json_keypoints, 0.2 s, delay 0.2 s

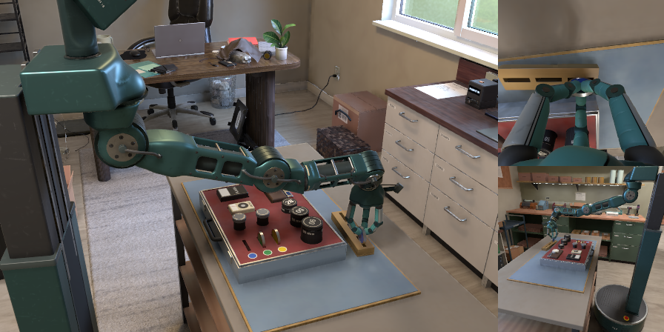R 688 148 76, 1 0 -100, -42 -91 0, 4, tips 0 -8 150, 7 4 150, -12 7 152. Base. Camera 220 -1000 885, 11 89 -45, 99 -13 -1
{"arm": {"points": [687.3, 148.4, 195.8, 693.2, 158.8, 75.8, 683.3, 137.5, 75.8], "thumb": [0.0, -8.1, 150.3], "index": [6.9, 4.0, 150.2], "middle": [-12.3, 7.1, 152.2]}, "base": [0.0, 0.0, 0.000]}

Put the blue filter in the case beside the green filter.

{"arm": {"points": [686.0, 147.9, 245.5, 691.1, 156.7, 125.6, 682.7, 138.6, 125.5], "thumb": [0.0, 3.6, 143.7], "index": [-8.8, -5.1, 139.0], "middle": [8.6, -4.8, 139.3]}, "base": [0.0, 0.0, 0.001]}
